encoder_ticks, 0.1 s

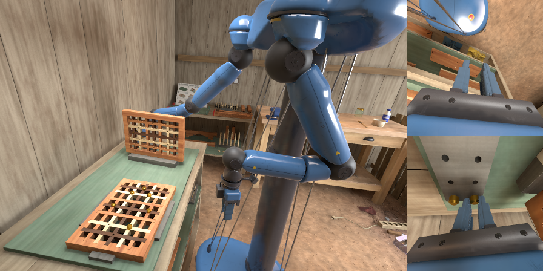R joints 38 36 38 22 -52 -47, 620 -549 882, 50 -1 -87, 1 100 -1, 16. L joints -9 -42 138 0 -95 9, 183 198 942, 0 0 -100, 0 100 0, 24. Torso joints 801. Base. Camera 361 742 1472, -13 -91 -38, -99 11 6
2476,2463,2483,2299,1457,1511,16,1940,1568,3616,2050,962,2155,24,801,0,0,2048

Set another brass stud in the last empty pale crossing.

2476,2459,2498,2295,1446,1516,0,1939,1569,3616,2050,961,2157,24,801,0,0,2048
